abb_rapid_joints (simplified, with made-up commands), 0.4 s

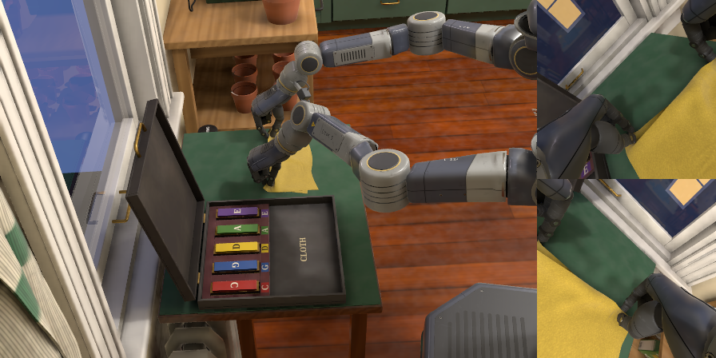R joints 32 78 -87 47 81 -47 -4, 706 -234 17, 0 0 -100, 95 32 0, 0, tips 16 38 123, 17 53 124, 6 45 63, -10 43 56, -22 41 51. L joints -5 81 -94 44 54 -60 63, 672 -44 18, 0 0 -100, -100 -4 0, 0, tips 16 -39 125, 19 -53 126, 6 -45 63, -10 -43 56, -22 -42 51. Torso joints 436. Base. Camera 356 1140 1092, 19 -73 -66, -98 -20 -6
T_ROB_R: MoveAbsJ [32.0,77.8,-86.8,47.3,81.1,-47.1,-4.1], v10, fine, tool0;
T_ROB_R: g_MoveTo 0.0;
T_ROB_R: Set_thumb [15.8,37.9,123.2];
T_ROB_R: Set_index [17.0,52.6,124.3];
T_ROB_R: Set_middle [6.4,44.9,63.1];
T_ROB_R: Set_ring [-9.9,43.2,56.1];
T_ROB_R: Set_little [-21.6,41.4,51.4];
T_ROB_L: MoveAbsJ [-4.7,81.2,-93.9,44.0,53.7,-60.2,62.7], v10, fine, tool0;
T_ROB_L: g_MoveTo 0.0;
T_ROB_L: Set_thumb [15.9,-39.4,125.3];
T_ROB_L: Set_index [19.3,-53.1,126.3];
T_ROB_L: Set_middle [6.5,-44.7,63.2];
T_ROB_L: Set_ring [-10.0,-42.7,56.1];
T_ROB_L: Set_little [-22.0,-41.7,50.9];
Set_torso [435.7];
Set_base [0.0,0.0,0.0];

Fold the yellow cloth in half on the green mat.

T_ROB_R: MoveAbsJ [30.8,77.8,-86.2,45.4,81.6,-47.1,-5.1], v20, fine, tool0;
T_ROB_R: g_MoveTo 12.0;
T_ROB_R: Set_thumb [14.7,27.9,124.1];
T_ROB_R: Set_index [14.8,66.5,125.3];
T_ROB_R: Set_middle [6.4,43.6,73.5];
T_ROB_R: Set_ring [-9.8,40.3,64.8];
T_ROB_R: Set_little [-20.6,38.8,58.7];
T_ROB_L: MoveAbsJ [-5.2,81.1,-93.5,42.6,54.0,-59.8,61.7], v20, fine, tool0;
T_ROB_L: g_MoveTo 12.4;
T_ROB_L: Set_thumb [14.9,-27.9,124.5];
T_ROB_L: Set_index [14.9,-66.6,124.9];
T_ROB_L: Set_middle [6.5,-44.2,70.6];
T_ROB_L: Set_ring [-9.9,-40.0,65.5];
T_ROB_L: Set_little [-21.4,-39.5,55.9];
Set_base [-0.1,0.0,0.0];
